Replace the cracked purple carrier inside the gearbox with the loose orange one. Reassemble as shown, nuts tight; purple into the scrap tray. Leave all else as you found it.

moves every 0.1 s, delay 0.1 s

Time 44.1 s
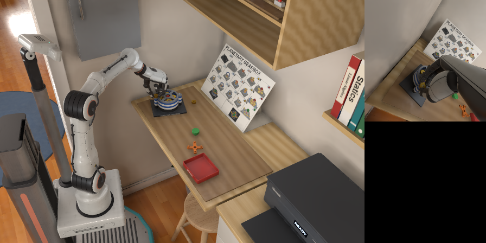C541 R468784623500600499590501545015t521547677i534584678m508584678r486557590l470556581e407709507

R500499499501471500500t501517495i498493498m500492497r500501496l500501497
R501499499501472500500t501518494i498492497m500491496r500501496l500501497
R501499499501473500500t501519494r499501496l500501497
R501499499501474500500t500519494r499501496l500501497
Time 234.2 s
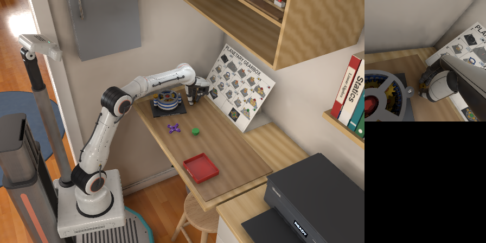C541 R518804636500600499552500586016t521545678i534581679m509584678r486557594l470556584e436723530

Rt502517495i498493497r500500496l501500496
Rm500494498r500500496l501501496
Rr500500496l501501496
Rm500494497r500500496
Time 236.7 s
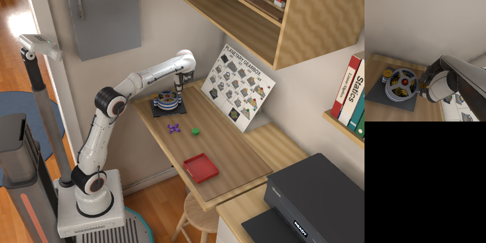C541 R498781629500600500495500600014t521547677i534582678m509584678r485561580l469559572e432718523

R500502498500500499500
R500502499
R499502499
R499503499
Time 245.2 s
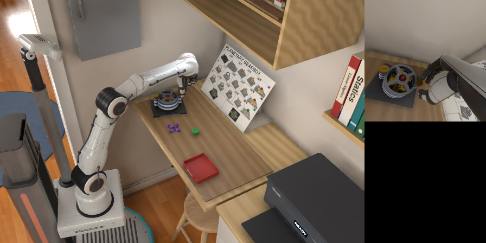C541 R504784628499600500500500600030t521541677i534593678m509593678r486558594l469556585e433718522

R464499510500495499500
R461497491501495499500
R477497477501494500500t508507499
R509498477500494500500
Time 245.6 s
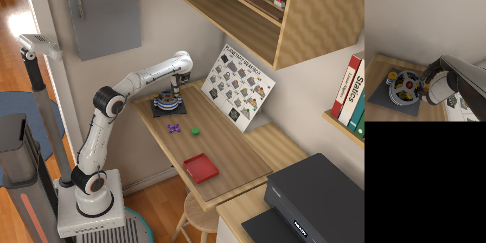C541 R493784629500600500491500600031t520540677i533592678m509592678r486558594l469556585e431718523

R537500490500495501500t501501500
R539502508499495501500t500499500
R518502521499495501500
R489501518500494500500
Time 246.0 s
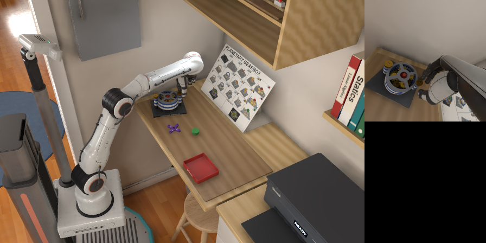C541 R504784629499600500482500598030t522541677i534593678m509592678r486558594l469556585e438722526

R463498502500494499500
R463497485501495499500
R482498474501495500500t507507500
R512499479500495501500
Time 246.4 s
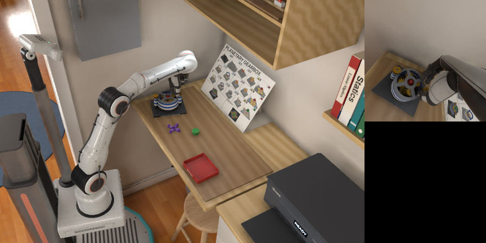C541 R493784629500600500474500596031t521539677i533592678m509592678r486558594l469556585e434720526

R534499496500495501500t500501500
R537501512499494501500
R517502521499495501500m500495498
R491502519499495500500m500499500
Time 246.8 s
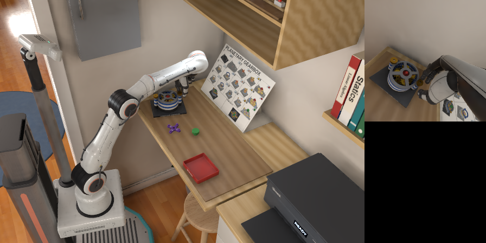C541 R504783629499600500465500594030t522541677i534593678m509592678r486558594l469556585e443726530

R466498502500494499500
R467497486501495499500
R491498488
R514501495t505508499
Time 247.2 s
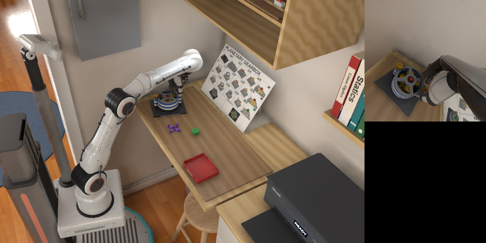C541 R494784630500600500458500591032t520538677i533592678m509592678r486558594l469556585e440724530

R515502498t501503499
hold
Rt499500500
hold
R503498502
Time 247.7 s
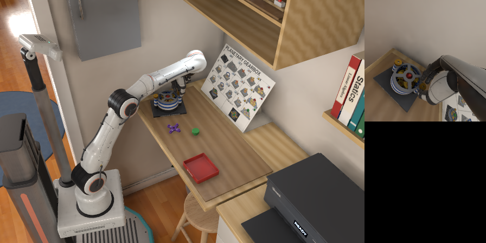C541 R498784629499600500458500591029t522541676i533592678m509592678r486558594l469556585e442726531

R511497511t499500500
R507497512
R484499498
R467498482500500499500
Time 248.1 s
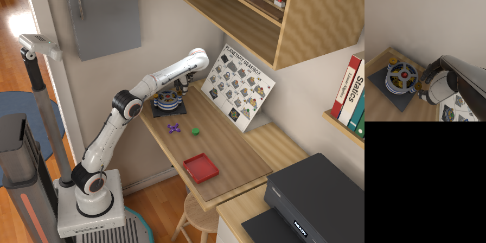C541 R502784633499600500458500591030t521541677i533592678m509592678r486558594l469556585e446730535

R478496474t504503500
R503498476t504505499
R527500492t501501500
R538500510m500498499
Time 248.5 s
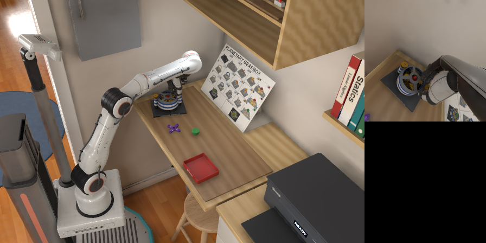C541 R495783624500600500458500591030t521541677i533592678m509594679r486558594l469556585e438722526

R526502520m499493497
R504503523
R479501511i500497500m500499500
R463498492m500501501
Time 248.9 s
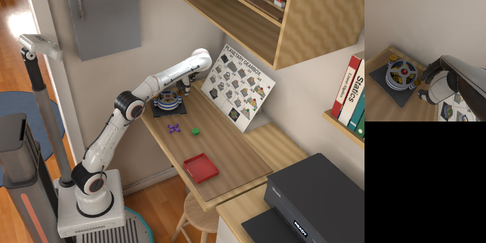C541 R504784632499600499458500591029t522541677i533592678m509591677r486558594l469556585e448732535

R469497478i501500500
R489498473t505505499i500501500
R515499481
R532499500
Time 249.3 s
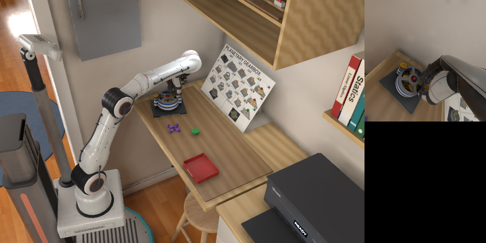C541 R494783625501600500458501591030t521541677i534592678m509592678r486558594l469556585e437722527

R536501515m500495498
R518503523m499492498
R495504521i499496499m500498499
R471500504
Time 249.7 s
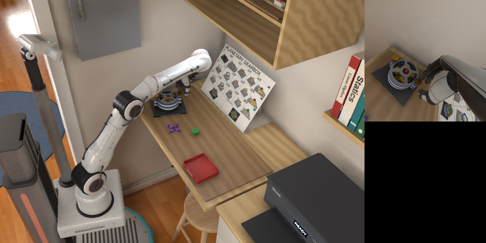C541 R505783630499600500458500591030t522541676i534593678m509592678r486558594l469556585e448731534

R463496487i500499500m500501500
R482497486
R510501494t504505500
R518502497
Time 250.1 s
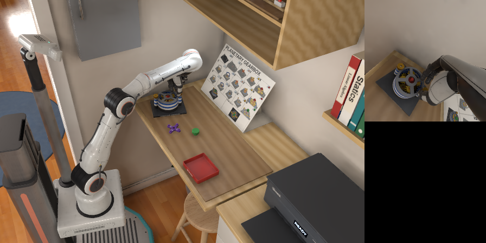C541 R494783629501600500458500591030t521540676i534591678m509592677r486558594l469556585e439724529

R507500498t500500501
Rt499500500
hold
Rt500504500i500497500m500499501
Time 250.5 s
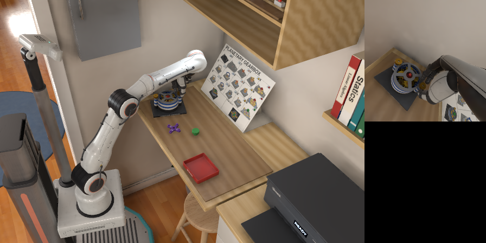C541 R499784629500600500458500591029t522541677i534591678m509592678r486558594l469556585e442726531

Rt500506500i500495500m500496500
Ri500495500m500495500
Rt500501500i500494500m500495500
Ri500494500m500495500
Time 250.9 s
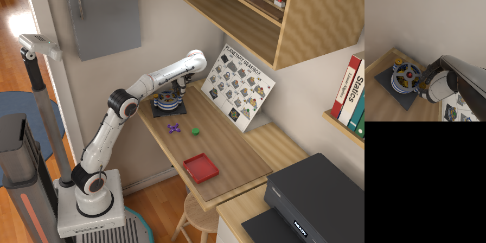C541 R499784629500600499458500591021t521545677i534587678m509588678r486558594l469556585e442726531

Ri500499500m500495500
Rm500495499
Rt501509498i499495499m500498499r500500499l501500499
Rt501515496i498492498m500496498r500500496l501501496
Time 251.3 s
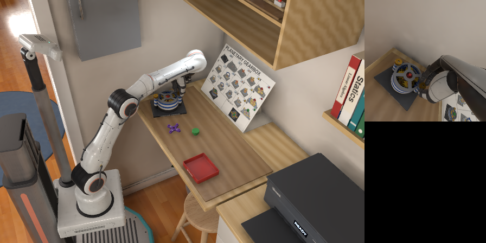C541 R499784629500600500458500591019t521544677i534585678m509584678r486558594l469556585e442726531

hold
R500499499500502500500t501515496i499492497m500494497r500500496l501501496
R500499499500516500500t501514496r500500496l501501497
R500499499500531500500r500500496l501501497
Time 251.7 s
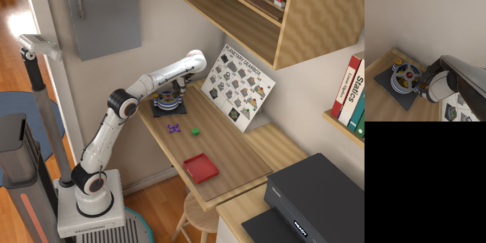C541 R499784629499600499462501593016t521546677i534583678m509584678r486558589l470557580e442726531

R499498499501536499500t502515496r500501496l500500497
R499498499501535499500t504516495i498492497m499492496r500501496l500500497
R499498499501533499500t506518495m499491496r500501496l500501497
R499498500501529498500t506518494i497491497r499501496l500501497
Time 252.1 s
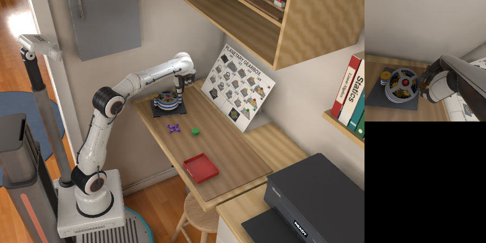C541 R499784628498600499514501599014t518548676i535582678m509584677r486558584l470558576e430717522

R500497500500528498500t507518495r499501496l500501497
R500497500500528498500r499501497
R500498500500527498500
R499498499500528499500r500502499
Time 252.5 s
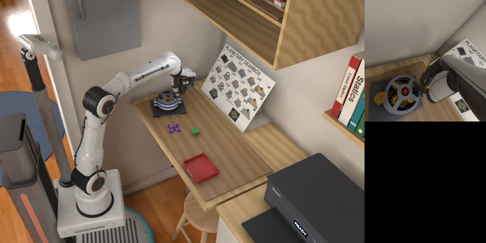C541 R499784629499600500555501584014t519548676i534582678m509584677r486559580l469559573e422713518

R500498499500529499500
R500498500499530499500
R500498500499531499500
R500498499499535499500
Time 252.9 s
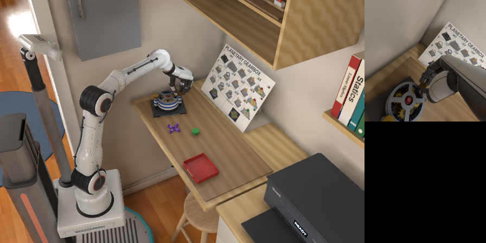C541 R499784629498600500585501552013t519548676i534581678m509584678r486561580l469559572e419713519

R500498499499535499500t508518495
R500498499499521499500
R500498499498507499500
hold
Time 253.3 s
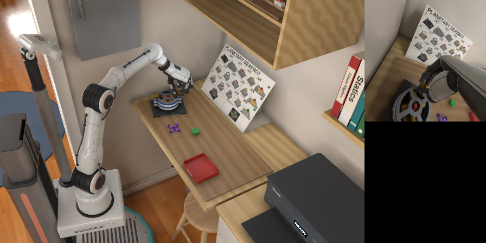C541 R499784629499600501599501516013t519548676i534581678m509585678r486561580l469559572e420716526

hold
Rt506512497i499494498m500493497
Rt502504499i500498499m500498499
Rt500499500i500501500m500501500
Rt500499500i499502500m500501500
Rt500498500i499502500m500502500
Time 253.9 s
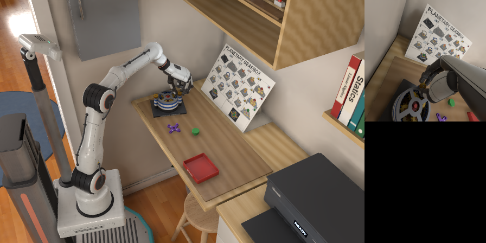C541 R499784629500600499599501516015t518547676i535582678m509586678r486561580l469559572e420716527

Rt501498500i500502500m500503500
Rt501494500i500508500m500506500r500499502l500499502
Rt502493500i500512500m500506500r500499505l500499504
Rt502495500i499509500r500498505l500498504
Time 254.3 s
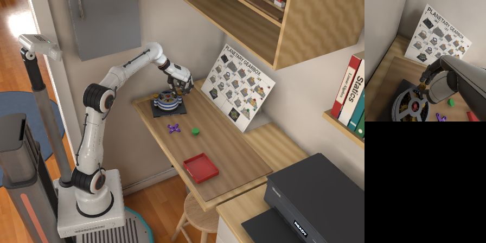C541 R499784629500600499599500515023t519543676i534586678m509589678r486560580l469559573e420716527

Ri500503500m500502500r500498509l501498508
R500499499500496500500t501500500l501499505
R500499499500480500500i500499500r500500505l501500504
R500499498500466500500r500500503l501500502
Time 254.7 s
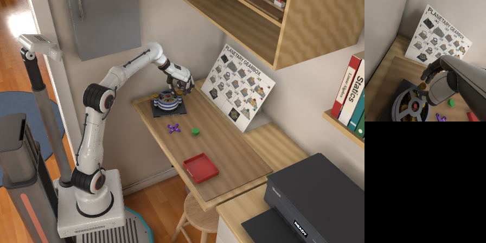C541 R499784629500600499598500518034t521539676i534594678m509594678r486558590l469556581e420716526

R499498498501465500500r500500503l500500502
R500498498502468500500l500500502
R500498498502470500500l500499502
R500499498501472501500
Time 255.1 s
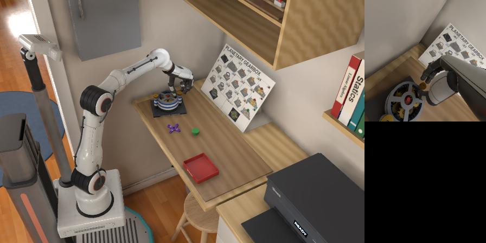C541 R499784629500600498577501563034t521539676i534594678m509594678r486558593l469556583e419713519

R500499499501473501500
R501499499502473501500
R500499499502472501500l501500500
R500499499501471501500
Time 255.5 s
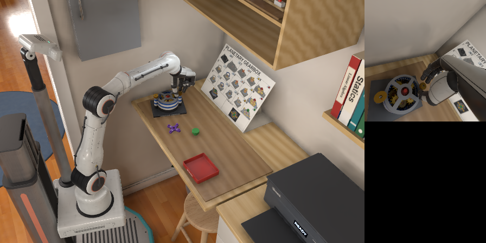C541 R499784629500600498544501590034t521539676i534594678m509594678r486558594l469555585e423714518

R500499499501471501500
R500499499501469501500
R500499499501465501500
R500500499500468501500
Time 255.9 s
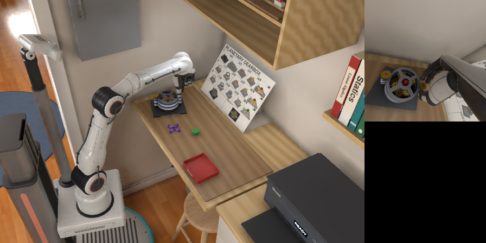C541 R499784629501600499500501600033t521539676i534594678m509594678r486558594l470555585e431718522

R500500499500481502500
hold
R498499498
hold
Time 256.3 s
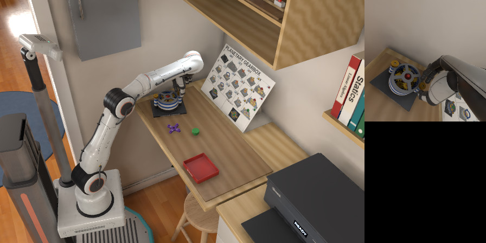C541 R499784629500600500469500595033t521539676i534594678m509594678r486558594l470555585e439723528

hold
Rt501504500i500497500m500496500
Rt501505500i500496500m500495500
Ri500496500m500495500
Rt500504500i500495500m500495500
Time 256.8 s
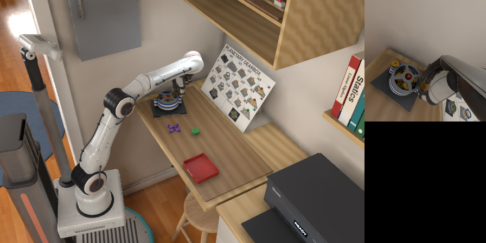C541 R499784629499600500470500595028t521542676i534591678m509591678r486558594l470555585e439723528

Rt500503500i500496500m500495500
Rt500503500i500495500m500495500
Rt500499500i500495500m500495500
Ri500495500m500499500
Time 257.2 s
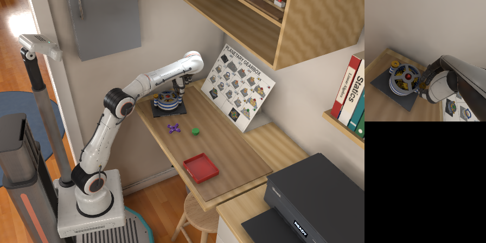C541 R499784629499600500470500595019t522545677i534586678m509585678r486558594l470555585e439723528

Ri500498500m500500499
Rt500507499i499498499m500496498r500500499l500500499
Rt501513497i499496498m500493497r500500496l500500496
Rl501501496
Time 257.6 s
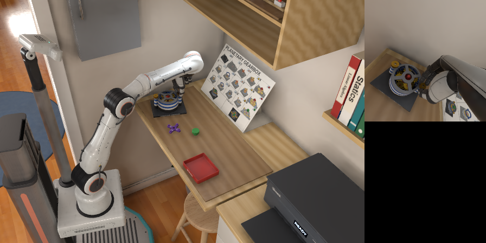C541 R499784629499600500470500595017t522545677i533583678m509584678r486558593l470555584e439723528

R500498499500505500500t501512497i499494498m500493497r500500496l501501496
R500498499500519500500r500500496l501501496
R499498499500531499500r500500496
R499498499500534499500t502512496r500501496l500501497
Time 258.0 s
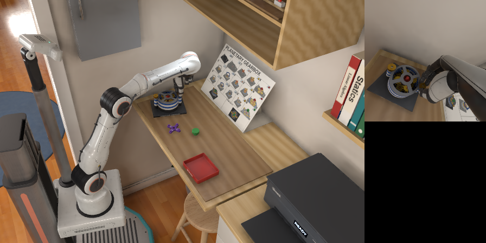C541 R499784629499600499489501599015t520546676i534583678m509583678r486558587l470557578e436721526

R500498499501532499500t505515496i499494498m499491497r500501496l500501497
R500498499501530498500t507514496r499501496l500501497
R500498499500529498500t508515496m499491496r499501496l500501497
R499498499500528499500t509517495i498493497m499490495
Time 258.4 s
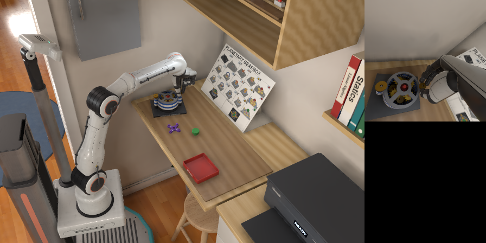C541 R499784629499600499536501593015t517547676i534583678m509583678r486558583l470558575e426715519

R498498500500527499500t509518495i497492497m499492496r500502498l500501498
R498498500500528499500t510518495m499493497r500502498l500501499
R498499500500529499500
R499500499499530499500
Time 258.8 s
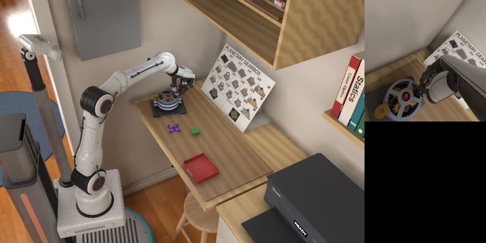C541 R499784629499600500572501570012t518548676i533582677m508582677r486560580l469559572e420713517

R499501499499531499500t509513496i499494498m500493497
R499504500498534500500t502506499i500498500m501495498r500500501l501500501
R498505500498534500500t501504499l501499501
R498505500498522500500t502505499m500494498l501499502
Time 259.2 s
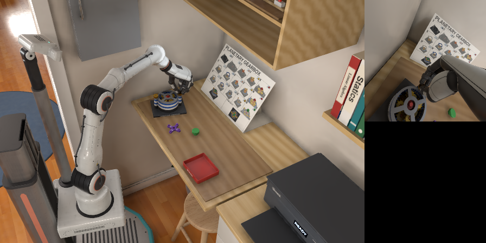C541 R499783629500600501596500527002t520556674i532577676m509581677r486560580l469559573e419714522

Rt503506499i500499500
Rt504506498m499493497
Rt504507498i500498499l500500499
R500499499500500500500t504508497m499493496
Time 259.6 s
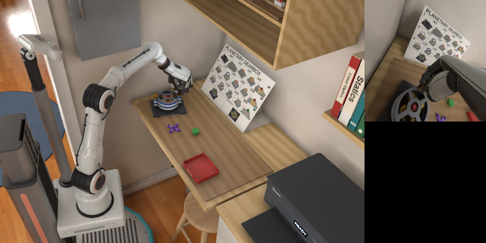C541 R499783629500600500599500515001t519556674i533577676m509581678r486560581l469558574e420716526

Rr499501499l500501499
Ri499498499m500493497
Rr500501499
Rl501500499
Rr500500499
R499499499
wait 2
Rt503506498i500500499m500496498r500500501l500500501
Rt502496500i501507501m500504499r500500505l502497504
Rt501486502i501515502m500512500r500497511l502496508
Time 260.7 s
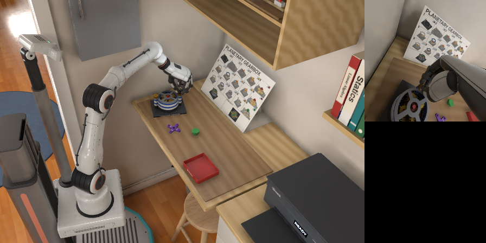C541 R499782628500600500599500515001t520556674i532577676m509579677r486561580l469559572e420716526

Rt501483503i501516503m500514501r500497511l501498507
Rr500498508l500499504
Rr500499504l500500502
Rl500500502
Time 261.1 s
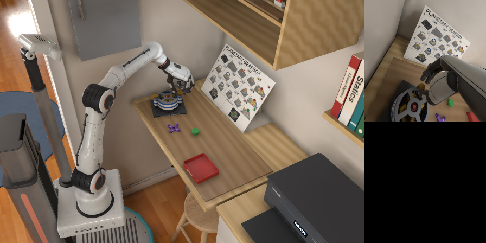C541 R499782629500600500599500515031t521541676i534593678m509593677r486558592l470556580e420716526

Rl500500503
R500501499499489500500r500500501
R499504500499471500500l501500502
R498503499500463501500
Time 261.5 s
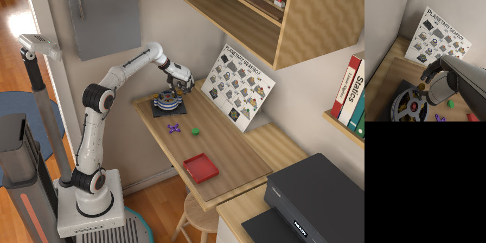C541 R499783629500600499598500522034t521539677i534594678m509594678r486557594l469555583e420715525

R499500498501466501500
R500499498502470500500
R500499498502472500500
R500498499502472500500
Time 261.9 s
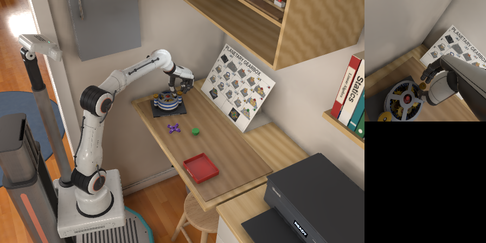C541 R499784629500600498574502567034t521539677i534594678m509594678r486557594l470556584e420713518

R501498499501473500500
R500499498501473501500
R500499499501472501500
R500499499501471501500
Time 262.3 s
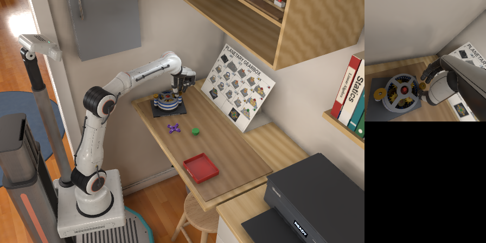C541 R499784629500600498540501592034t521539677i534594678m509594678r486557594l470556584e424714518

R500499499501469501500
R500500499501467501500
R500500499500465502500
R500500499500474502500
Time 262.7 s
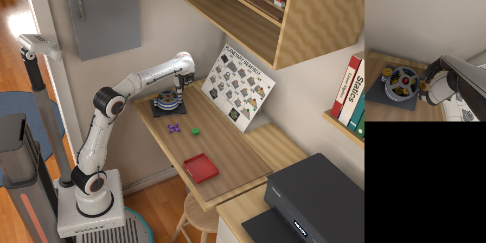C541 R499784629502600499493501600034t521539677i534594678m509594678r486557594l470556584e433718523

hold
R499498498500498501500
hold
R499499499
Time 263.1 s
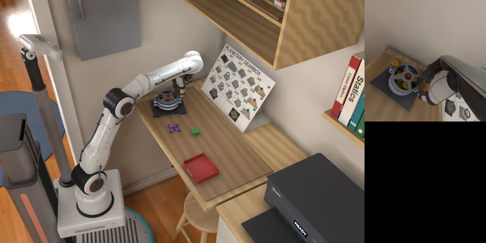C541 R499784629500600500470500595034t521539677i534594678m509594678r486557594l470556584e439723528

R499500499
R499500499
hold
hold
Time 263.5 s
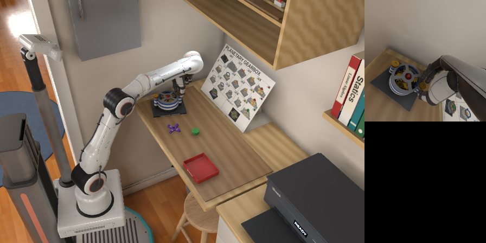C541 R499784629500600500470500595034t521539677i534594678m509594678r486557594l470556584e439723528

Rt500503500i500496500m500497500
Rt500505500i500494500m500496500
Rt500505500i500494500m500496500
Rt500504500i500494499m500495500
Rt500504500i500494500m500496500
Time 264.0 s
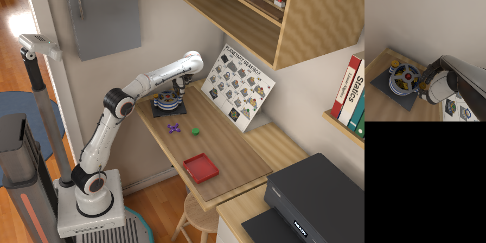C541 R499784629500600500470500595025t521543677i534589678m509590678r486557594l470556584e439723528

Rt500504500i500494500m500495500
Rt500501500i500495500m500495500
Rt500499500i500501500m500495500
Rt500505499i499496499m500498499r500500499
